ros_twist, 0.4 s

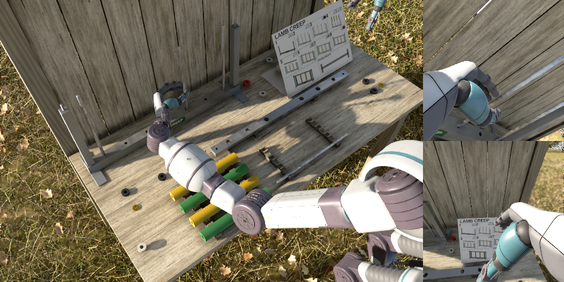R 638 -362 431, 19 43 -88, 91 -42 -1, 119, tips 21 -14 152, 30 130 154, 6 130 154. L 964 247 196, 11 -99 -9, -99 -11 -1, 28, tips 21 -34 153, 33 -82 155, 9 -82 155. Base. Camera -1 826 1326, 49 -36 -80, -63 -77 -4

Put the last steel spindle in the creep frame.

right_twist: {linear: {x: 0.000, y: 0.000, z: 0.000}, angular: {x: 0.00, y: 0.00, z: 0.00}}
right_gripper: {position: 0.119}
right_thumb: {thumb_x: 0.000, thumb_y: 0.000, thumb_z: 0.000}
right_index: {index_x: 0.000, index_y: 0.000, index_z: 0.000}
right_middle: {middle_x: 0.000, middle_y: 0.000, middle_z: 0.000}
left_twist: {linear: {x: -0.210, y: -0.155, z: 0.009}, angular: {x: 0.89, y: 0.02, z: -0.08}}
left_gripper: {position: 0.025}
left_thumb: {thumb_x: 0.000, thumb_y: 0.000, thumb_z: 0.000}
left_index: {index_x: 0.000, index_y: 0.007, index_z: -0.002}
left_middle: {middle_x: 0.000, middle_y: 0.000, middle_z: 0.000}
cmd_vel: {linear: {x: 0.001, y: 0.001}, angular: {z: 0.004}}
